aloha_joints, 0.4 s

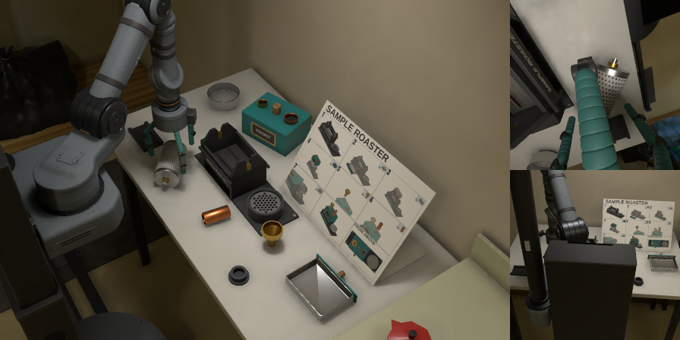R joints -35 9 44 138 4 -1 92, 414 202 66, 0 0 -100, -94 -35 0, 128. Torso joints 775. Base. Camera -120 -1060 1368, 38 59 -71, 84 -54 0
[-0.618, 0.157, 0.763, 2.404, 0.074, -0.024, 1.613, 1.00, 0.775, 0.000, 0.000, 0.000]

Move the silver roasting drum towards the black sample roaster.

[-0.645, 0.198, 0.848, 2.383, -0.012, -0.102, 1.722, 1.00, 0.775, 0.000, 0.000, 0.000]
